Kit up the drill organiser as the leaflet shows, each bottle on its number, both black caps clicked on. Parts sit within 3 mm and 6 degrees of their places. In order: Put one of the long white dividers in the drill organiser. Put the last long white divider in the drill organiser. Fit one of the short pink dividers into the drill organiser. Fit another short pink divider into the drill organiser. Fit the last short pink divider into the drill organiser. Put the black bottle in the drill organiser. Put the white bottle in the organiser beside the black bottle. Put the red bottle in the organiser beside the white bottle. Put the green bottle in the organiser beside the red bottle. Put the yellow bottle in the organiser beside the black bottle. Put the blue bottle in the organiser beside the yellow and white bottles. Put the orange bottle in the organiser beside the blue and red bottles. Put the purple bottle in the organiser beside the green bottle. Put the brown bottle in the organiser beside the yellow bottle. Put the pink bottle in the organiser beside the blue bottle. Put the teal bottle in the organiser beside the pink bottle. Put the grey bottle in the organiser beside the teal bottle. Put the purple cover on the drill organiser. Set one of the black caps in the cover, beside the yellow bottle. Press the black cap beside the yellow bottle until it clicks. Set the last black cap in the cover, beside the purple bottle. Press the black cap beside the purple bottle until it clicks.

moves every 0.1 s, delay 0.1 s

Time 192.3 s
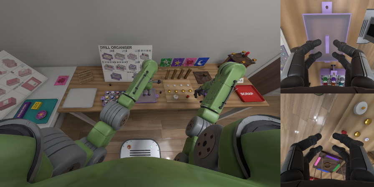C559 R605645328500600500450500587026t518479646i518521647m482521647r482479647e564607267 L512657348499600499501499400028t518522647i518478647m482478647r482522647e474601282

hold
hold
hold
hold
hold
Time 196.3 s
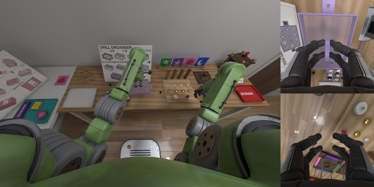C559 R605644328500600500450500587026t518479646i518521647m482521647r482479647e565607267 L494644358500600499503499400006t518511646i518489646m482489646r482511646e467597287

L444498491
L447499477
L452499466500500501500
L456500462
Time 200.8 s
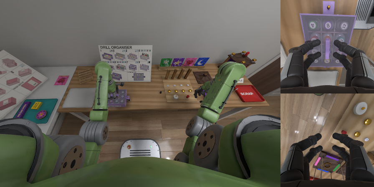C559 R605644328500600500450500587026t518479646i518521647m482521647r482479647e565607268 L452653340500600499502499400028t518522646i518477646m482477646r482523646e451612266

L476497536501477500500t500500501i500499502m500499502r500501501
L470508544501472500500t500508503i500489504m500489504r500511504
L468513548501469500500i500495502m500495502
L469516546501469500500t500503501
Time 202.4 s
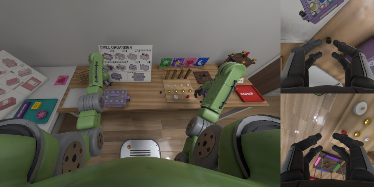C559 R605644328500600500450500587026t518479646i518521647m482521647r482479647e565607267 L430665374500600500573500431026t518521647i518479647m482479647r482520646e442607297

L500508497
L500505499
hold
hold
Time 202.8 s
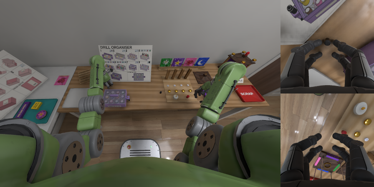C559 R605644328500600500450500587026t518479646i518521647m482521647r482479647e565607267 L430669373500600500573500431026t518521647i518479647m482479647r482520646e442609297

hold
hold
hold
L500499498
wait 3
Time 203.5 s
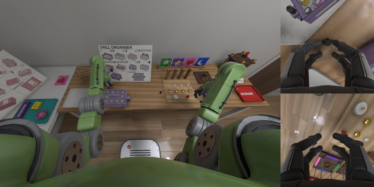C559 R605644328500600500450500587026t518479646i518521647m482521647r482479647e565607267 L430669373500600500573500431026t518521647i518479647m482479647r482520646e442609296

Lt500494500i500506500m500506500r500496500
L500500499
Lt500494500i500506500m500506500r500496500
L499500499t500495500i500505500m500505500r500496501
Lt500497500r500496501
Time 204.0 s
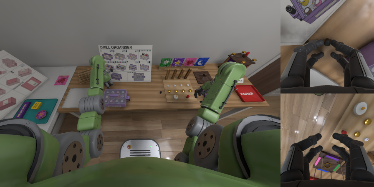C559 R605644328500600500450500587026t518479646i518521647m482521647r482479647e565607267 L430669373500600500573500431015t518515647i518484647m482485647r482517646e442609296

Lt500495498i500508497m500507497r500494498
Lt500486493i500521490m500519491r500482491
L500500499t500482491i500527486m500523487r500478487
L500498499500501500500t500487494i500520491m500513494r500488494
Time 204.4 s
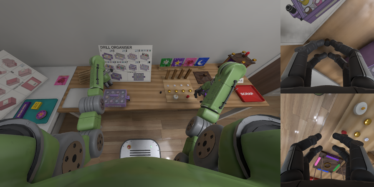C559 R605644328500600500450500587026t518479646i518521647m482521647r482479647e565607267 L430669373500600500573500431010t519513646i518486646m482495643r482507643e442609296

L499493498t500487495
L496487495500503500500m500510496
L488481488500509500500
L481478481500516500500i500518492m500509496r500491496
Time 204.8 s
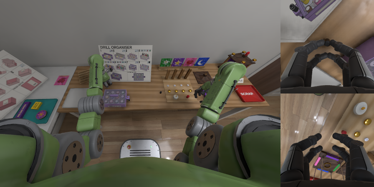C559 R605644328500600500450500587026t518479646i518521647m482521647r482479647e565607267 L429665371500600500570500428010t519513647i518487646m482496643r482507643e442608296

L479477472500523500500t500489495i500517493m500507497r500493497
L480478464500527500500t500490496i500515494m500505498r500495498
L487483457499529500500t500491497i500514495m500504499r500496499
L494488453499529501500t500492497i500513495m500503499
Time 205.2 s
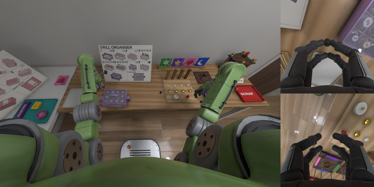C559 R605644328500600500450500587026t518479646i518521647m482521647r482479647e565607267 L421656359500600501541501409010t519513647i518486647m482495643r482507644e440608287

L498491455499526501500i500512496m500503499r500497499
L499494460499522500500t500493497i500510496m500501499r500499499
L500499471498515500500t500494498i500508497m500499500r500501500
L500503482498509500500t500495498i500507498m500498501r500502501
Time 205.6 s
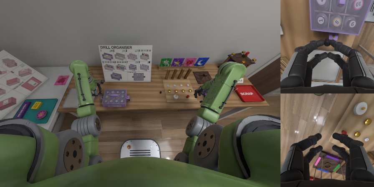C559 R605644328500600500450500587026t518479646i518521647m482521647r482479647e565607268 L419653342499600501507501400011t519513647i518486647m482495644r482508644e442611271

L500503492
hold
L500500499
Lt500496498m500499500
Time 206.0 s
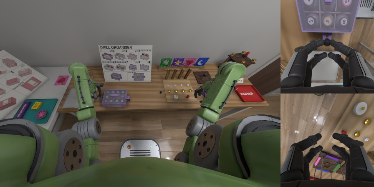C559 R605644328500600500450500587026t518479646i518521647m482521647r482479647e565607268 L420654338499600500501500400012t519513647i518485647m482493645r482510645e443612268

Li500506497r500501500
Lt500497499i500506498m500498500
L501501499t500495498i500509497m500501499r500499499
L503502499t500491496i500513495m500506497r500494497
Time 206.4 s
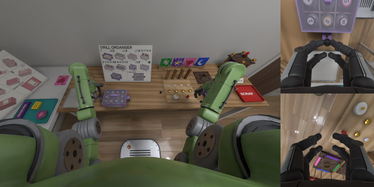C559 R605644328500600500450500587026t518479646i518521647m482521647r482479647e565607268 L420654338499600500501500400012t519514647i518486647m482492645r482511645e443612268

L504503499t500490496i500515494m500508497r500492497
L503504499t500489496i500515494m500508497r500493497
L503505499t500489496i500517493m500507497r500493497
L502505499i500516493
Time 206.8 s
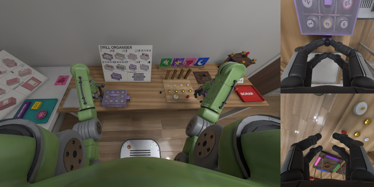C559 R605644328500600500450500587026t518479646i518521647m482521647r482479647e565607268 L421655338499600500502500400010t519513647i518486647m482495643r482508644e444613267

L500505499t500491496i500514494m500505498r500495498
L500504500t500492497i500513495m500503499r500497499
L500504499t500493497i500511496m500502499r500498499
L500505499m500501499
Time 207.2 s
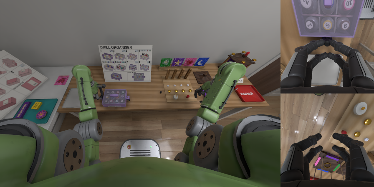C559 R605644328500600500450500587026t518479646i518521647m482521647r482479647e565607268 L422658339500600500501500400011t519513647i518486647m482495644r482508644e444614267

L499505499t500494498i500510497m500501500r500499500
Lm500501500e500510501
Lt500493497i500511496m500502499r500498499
Lm500502499r500498499
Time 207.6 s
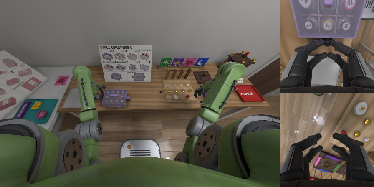C559 R605644328500600500450500587026t518479646i518521647m482521647r482479647e565607268 L421659339500600500501500400011t519513647i518486647m482494644r482508644e444616267

Lt500494498i500509497m500501500r500499500
Lt500496499i500507498
Lt500498500i500502500
Lt500500499i500499500m500500499r500500499
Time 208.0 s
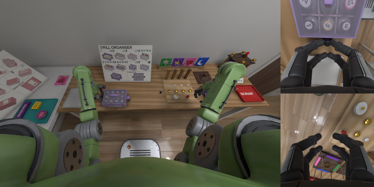C559 R605644328500600500450500587026t518479646i518521647m482521647r482479647e565607268 L421659339500600500502500400012t519514647i518486647m482494644r482509645e444616267

Lt500501500i500499500m500499500r500501500
Lt500502500i500498500m500498500r500502500
L500500499t500503500i500498500m500497500r500503500
Lt500505500i500496500m500492501r500506501
Li500497499m500491501r500506501
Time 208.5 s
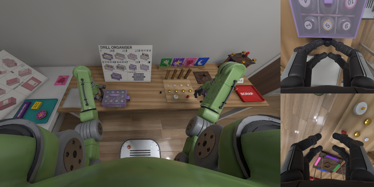C559 R605644328500600500450500587026t518479646i518521647m482521647r482479647e565607268 L421659338500600500501500400016t519516647i518484647m482493644r482510644e444616267

Lt500502500m500492502r500506502
Lm500494502
Lr500503501
hold
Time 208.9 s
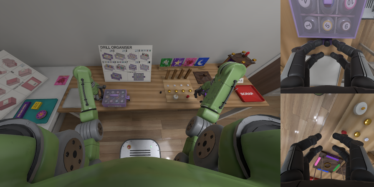C559 R605644328500600500450500587026t518479646i518521647m482521647r482479647e565607268 L422659338499600500501500400022t519519647i518481646m482483646r482517646e444616267

L500498499
L499494499m500499500r500501500
L499490499
L499488500
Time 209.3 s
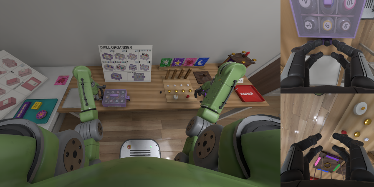C559 R605644328500600500450500587026t518479646i518521647m482521647r482479647e565607268 L421658338499600500501500400023t519519647i518481646m482482647r482518646e444615267

L499490499
L499493499
L500498499
hold
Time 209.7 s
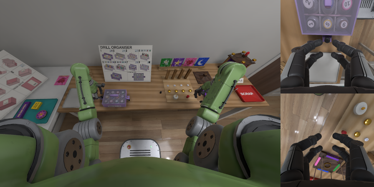C559 R605644328500600500450500587026t518479646i518521647m482521647r482479647e565607268 L421654339499600500501500400023t519519647i518481646m482481647r482519646e443613268

hold
Lt500497500i500502500m500503500r500498500
Lt500494500i500504500m500505500r500496500
Li500504500m500505500
Lt500494500i500504500m500505500r500496500
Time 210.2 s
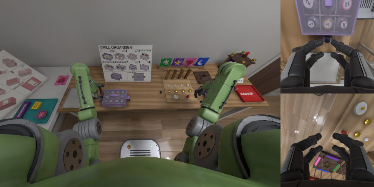C559 R605644328500600500450500587026t518479646i518521647m482521647r482479647e565607268 L421654339499600500501500400016t519515647i518483646m482484647r482516646e444613268

Lt500494500i500504500m500505500r500496500
Lt500494500i500504500m500505500r500496500
Lt500494500i500505500m500505500r500496500
Lt500495500i500505500m500505500r500496500
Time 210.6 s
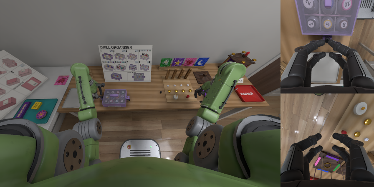C559 R605644328500600500450500587026t518479646i518521647m482521647r482479647e565607268 L421654339499600500501500400005t519508647i518487646m482490647r482512646e444613268

Li500505500m500506500r500496500
Li500505500r500495500
Li500505500r500495500
Lt500496498i500504498m500505498r500496498
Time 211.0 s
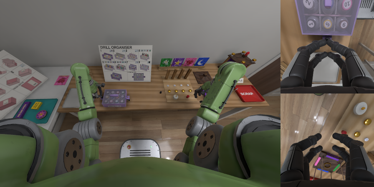C559 R605644328500600500450500587026t518479646i518521647m482521647r482479647e565607268 L421654339499600500501500400000t519505647i518491647m482494647r482508647e444613268

L500501499t500494497i500507497m500508496r500494497
Lt500496498i500505498m500506497r500496498
L500502499t500496498i500506498m500506497r500495498
L500503499
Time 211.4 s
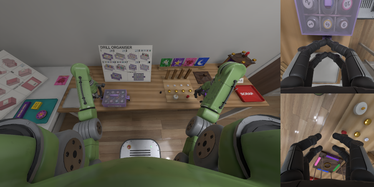C559 R605644328500600500450500587026t518479646i518521647m482521647r482479647e565607268 L421655339499600500501500400000t519504647i518492647m482495647r482508646e444613268

L500505499
L500506498t500492497i500509496m500510496r500492496
L500508498
L500510498
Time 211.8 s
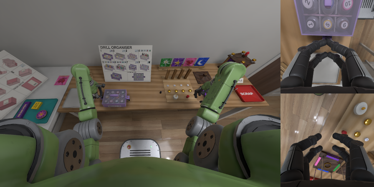C559 R605644328500600500450500587026t518479646i518521647m482521647r482479647e565607268 L421656339500600500501500400000t519504646i518492647m482496647r482507646e443614268

L500512498
hold
hold
Le501511498
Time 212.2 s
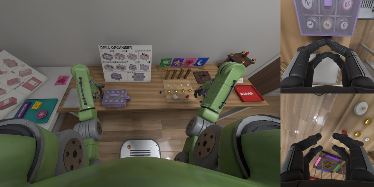C559 R605644329500600500450500587026t518479646i518521647m482521647r482479647e564608269 L421656339500600501501501400000t519503646i518491647m482496647r482508646e443614269

hold
hold
L499513498
L499515498
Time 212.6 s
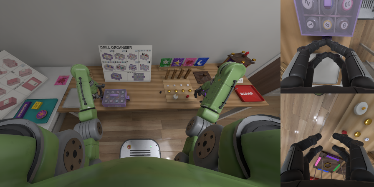C559 R605644329500600500450500587026t518479646i518521647m482521647r482479647e565607269 L421656339500600501501501400000t519503646i518491647m482496647r482508646e443615269

L499515498
L499517498
hold
hold
hold
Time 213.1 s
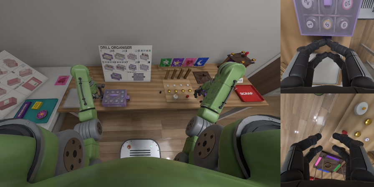C559 R605644329500600500450500587026t518479646i518521647m482521647r482479647e564608269 L420656340501600502501502400000t519503646i518490647m482496647r482508646e442615269

L499513499
L499509499
L500505500
L500501500
L500497500
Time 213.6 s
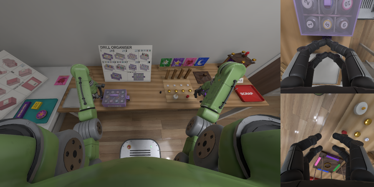C559 R605644329500600500450500587026t518479646i518521647m482521647r482479647e565607268 L421656339500600500501500400000t519504646i518491647m482496647r482508646e443614268

L500494500
L500494499
Li500511495m500510495r500490496
Lt500493496i500512494m500511494r500489495
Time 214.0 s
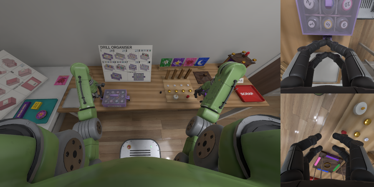C559 R605644328500600500450500587026t518479646i518521647m482521647r482479647e565607267 L421654339500600500501500400000t519503647i518492647m482496647r482508646e443613268

Lt500492496i500514494m500513494r500487495
Lt500491495i500515493m500514493r500486494
Lt500490495i500516493m500515492r500485493
L499500500t500496498i500507497m500506497r500494497
Lt500498499i500505498m500504498r500496498
hold
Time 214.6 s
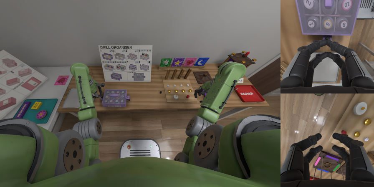C559 R605644328500600500450500587026t518479646i518521647m482521647r482479647e565607268 L421654339499600500501500400000t519503646i518492646m482496647r482507646e443613268

L500500499t500498498i500504498r500496498
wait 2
L498494500
L495488503500499500500m500504498
L486485510500497500500
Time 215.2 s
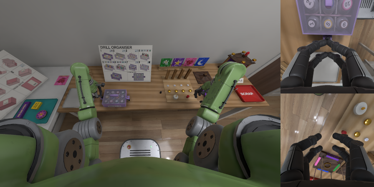C559 R605644328500600500450500587026t518479646i518521647m482521647r482479647e565607268 L421653339499600500501500400000t519505646i518492646m482496647r482508646e443612268

L477486516500496500500
L470487522501495500500r500496499
L468488524501494500500
L471490521501495500500
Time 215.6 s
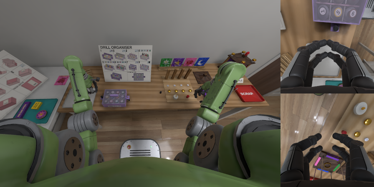C559 R605644328500600500450500587026t518479646i518521647m482521647r482479647e565607268 L412648346500600500507500400000t519505646i518492646m482495647r482508646e438607277

L478492516501497500500m500504498r500496498
L488495508501498500500
Lt500498499
hold
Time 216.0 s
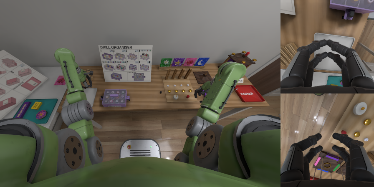C559 R605644328500600500450500587026t518479646i518521647m482521647r482479647e565607267 L403644353501600500513500401000t519505646i518492646m482495646r482508646e433603285

L500499499
R498500500
R489501505501500499500 Lr500497499
R479503510501499498500
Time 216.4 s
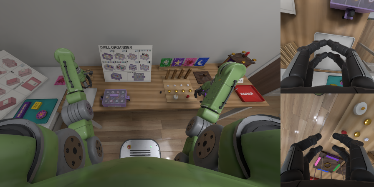C559 R605644328500600500450500587026t518479646i518521647m482521647r482479647e565607267 L402644353500600500513500401000t519505646i518492646m482495646r482508646e432603285

R468505516502498497500 Li500503499m500503498
R458507520502498496500
R451508524503497495500 Lr500497498
R447508526504497495500
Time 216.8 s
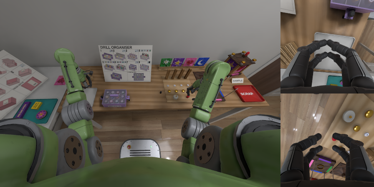C559 R592646335505600502449500586026t518479646i518521647m482521647r482479647e560612268 L403644353500600500513500401000t519505646i518492646m482495646r482508646e433603285

R445508527504497495500e484510507
R445509527504496495500 Lr500497499
R446510527505496495500
R448512526505497495500
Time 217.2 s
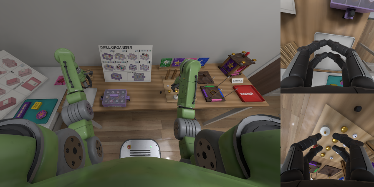C559 R569651347513599507444501583026t518479646i518521647m482521647r482479647e553617271 L403645353500600500513500401000t519505646i518492646m482495646r482508645e433603285

R455517523504498496500
R466522518503498498500
R481522510503498499500
R492519503e498508498
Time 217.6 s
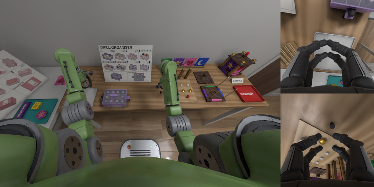C559 R550658357519597513442501581026t518479646i518521647m482521647r482479647e547623276 L403645353500600500513500401000t519505646i518492646m482495646r482508646e433603285

R499511499
R501504499
hold
hold
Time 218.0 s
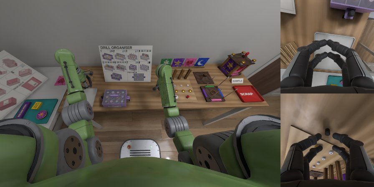C559 R547664358519597515441500581026t518479646i518521647m482521647r482479647e546626276 L403645353500600500513500401000t519505646i518492646m482495646r482508646e433603285

hold
R501499499
R502499498
Lm500504499
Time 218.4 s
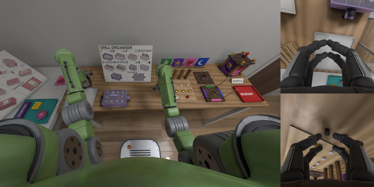C559 R547664358519597515441500581026t518479646i518521647m482521647r482479647e546626276 L403645353500600500513500401000t519505646i518492646m482495646r482508646e433603285

R502499499
hold
hold
Lm500504498
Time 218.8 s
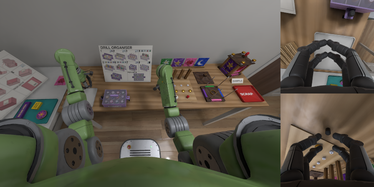C559 R548664358519597515441499581026t518479646i518521647m482521647r482479647e546626275 L403645353500600500513500401000t519505646i518492646m482496646r482509646e433603285

R500502500500500499500
R500508501 Lt500497499
R501511502
R501510501
R501506499
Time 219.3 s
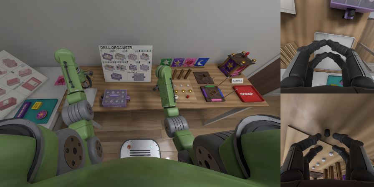C559 R548667359520597515441500581026t518479646i518521647m482521647r482479647e546627276 L403645353500600500513500401000t519505646i518492646m482496646r482509646e433603285

hold
R500500499500499500500
Lm500503498
hold
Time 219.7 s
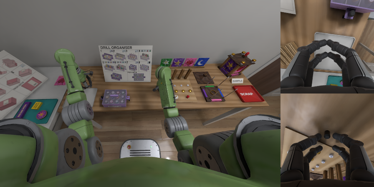C559 R548668359520597515440500580026t518479646i518521647m482521647r482479647e546627276 L403645353500600500513500401000t519505646i518492646m482496646r482509646e433603285

hold
R501500499t500502500i500497500m500497500r500503500
R501501499t500504500i500495500m500495500r500505500
Rt500504500i500495500m500495500r500505500
Rt500504500i500495500m500495500r500506500
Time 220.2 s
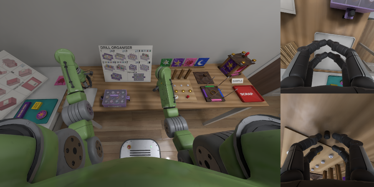C559 R548669359520597515440500580022t518481646i518519647m482519647r482481647e546627276 L403645353500600500513500401000t519505646i518492646m482495646r482508646e433603285

Rt500504500i500495500m500495500r500505500
Rt500504500
Rt500505498i500491496m500491496r500509496
Rt500516493i500476488m500477488r500523488
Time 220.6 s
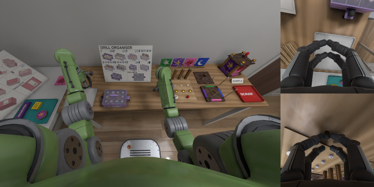C559 R548669359520597515440500580013t518485647i518515647m482513647r482487647e546628276 L403645353500600500513500401000t519505646i518492646m482495646r482508646e433603285

Rt500523488i500466480m500469481r500531481
Rt500520490i500470484m500478487r500522487
R499496499500501500500i500472485m500479489r500521489
R497491499t500519491i500473486m500481490r500519490
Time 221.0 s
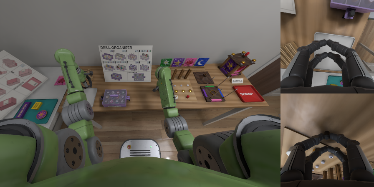C559 R548669359520597515440500580009t518487646i518512646m482505643r482495643e546628276 L403645353500600500513500401000t519505646i518492646m482495646r482508646e433603285

R488489498500503500500t500518491i500474487 Lt500498499m500504499
R474490497500506500500t500518492i500475487m500482490r500518490 Lr500496499
R460490497500509500500t500517492i500475488m500483491r500517491
R450490496500512500500i500476488
